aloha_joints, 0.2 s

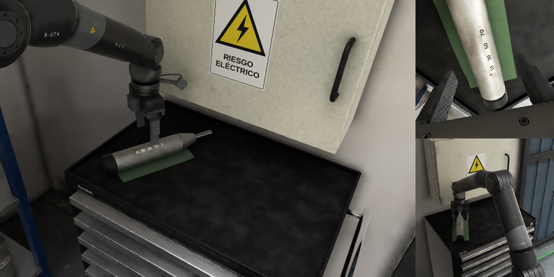R joints 49 32 6 89 -4 60 30, 489 -436 108, 0 0 -100, -95 -30 0, 76. Camera -328 -345 686, 77 -24 -59, -26 -96 7
[0.860, 0.551, 0.110, 1.549, -0.066, 1.045, 0.529, 0.69]

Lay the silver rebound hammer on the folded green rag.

[0.862, 0.465, 0.109, 1.598, -0.054, 1.084, 0.524, 0.69]
